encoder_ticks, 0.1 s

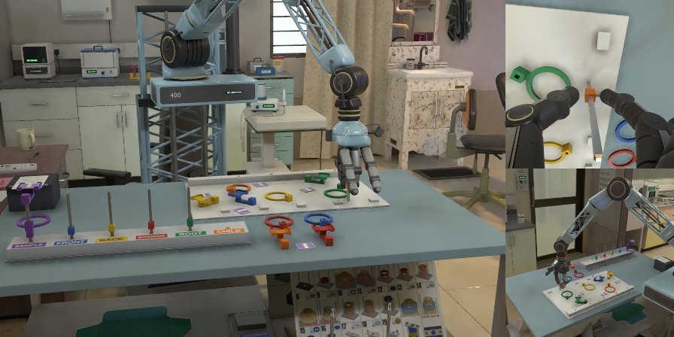R joints -22 50 9 94 -16 34 44, 712 333 60, 7 0 -100, 99 -8 7, 28, tips 0 -27 176, 30 124 157, 0 24 178, -30 122 159. Torso joints 603. Base. Camera 2092 -330 524, -93 26 -27, 27 96 -1
1802,2619,2148,3118,1871,2433,2551,28,0,-27,176,30,124,157,0,24,178,-30,122,159,603,0,0,2048

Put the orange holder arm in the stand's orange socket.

1802,2620,2148,3118,1871,2432,2551,24,0,-23,176,30,124,157,0,21,178,-30,125,157,603,0,0,2048
